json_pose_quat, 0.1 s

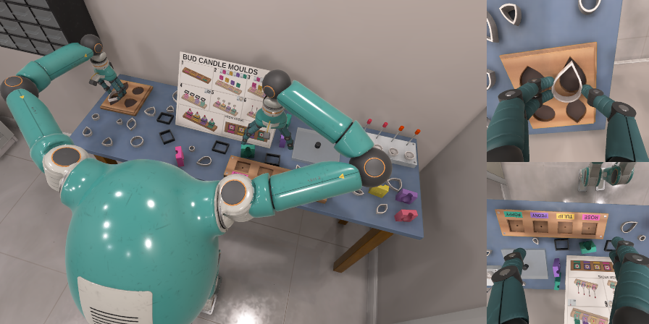R 332 -280 211, 0 0 -100, 0 100 0, 126, tips 0 -75 146, 12 74 147, -12 74 147. L 586 405 53, 2 0 -100, 24 97 0, 40, tips 0 29 146, 12 -28 146, -12 -29 147. Base. Camera -233 -288 929, 55 8 -83, 18 -98 3
{"right": {"position": [0.332, -0.280, 0.211], "rotation": [0.001, 0.000, 1.000, 0.000], "gripper": 0.126, "thumb": [0.000, -0.075, 0.146], "index": [0.012, 0.074, 0.147], "middle": [-0.012, 0.074, 0.147]}, "left": {"position": [0.586, 0.405, 0.053], "rotation": [0.009, 0.119, 0.993, 0.001], "gripper": 0.040, "thumb": [0.000, 0.029, 0.146], "index": [0.012, -0.028, 0.146], "middle": [-0.012, -0.029, 0.147]}, "base": [0.000, 0.000, 0.000]}

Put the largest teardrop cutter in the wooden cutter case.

{"right": {"position": [0.332, -0.279, 0.211]}, "left": {"position": [0.586, 0.410, 0.050], "rotation": [0.008, -0.003, 1.000, 0.002], "gripper": 0.025, "thumb": [0.000, 0.020, 0.144], "index": [0.012, -0.022, 0.145], "middle": [-0.012, -0.021, 0.145]}}
